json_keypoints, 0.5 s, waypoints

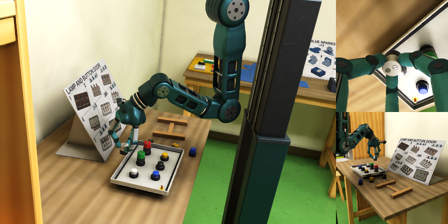R 361 90 115, 15 5 -99, -99 -7 -15, 20, tips 0 -18 151, 16 9 152, -16 9 151. Base. Camera 244 1059 696, -2 -91 -42, -100 -3 9
{"arm": {"points": [344.1, 83.5, 233.7, 381.3, 91.5, 118.2, 341.6, 88.6, 112.2], "thumb": [0.0, -18.2, 150.7], "index": [16.0, 9.3, 151.7], "middle": [-16.0, 9.2, 151.5]}, "base": [0.0, 0.0, 0.000]}

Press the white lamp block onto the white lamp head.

{"arm": {"points": [304.8, 125.2, 213.8, 334.1, 135.8, 97.2, 309.7, 129.2, 93.3], "thumb": [0.0, 4.3, 138.2], "index": [-15.9, -7.7, 127.7], "middle": [15.0, -6.8, 128.5]}}
